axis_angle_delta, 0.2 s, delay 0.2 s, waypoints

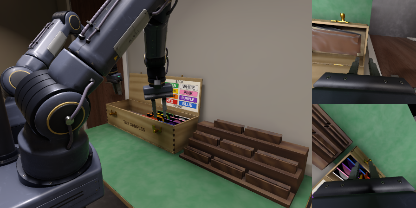R 474 -78 174, 9 1 -100, -80 60 -7, 27. L 585 413 187, 21 0 -98, 0 100 0, 28. Base. Camera -38 -610 412, 66 71 -25, 73 -68 -3

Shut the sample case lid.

right position: -1.4 0.0 -0.2; rotation: 0.37 0.03 -0.93 12.6
left position: 0.0 0.0 0.0; rotation: -0.49 -0.06 -0.87 0.6
base: 0.0 0.0 -0.1
